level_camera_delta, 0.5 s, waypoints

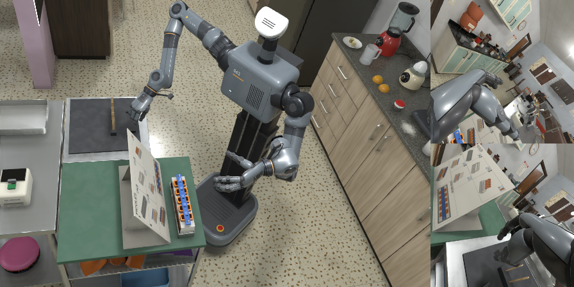R -143 1302 1226, -16 98 -11, -56 -18 -80, 12, tips 17 26 124, 25 66 125, 6 44 75, -13 40 67. L 196 988 761, -92 16 35, 33 -14 93, 96, tips 17 13 122, 29 -106 123, 6 -107 125, -18 -107 121. Base. Camera 2351, 13 75 65, 99 -17 0

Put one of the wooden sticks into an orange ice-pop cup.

R384504546500473506499t500500500i500500500m500500500r500500499 L499499501500500500500 B500500500
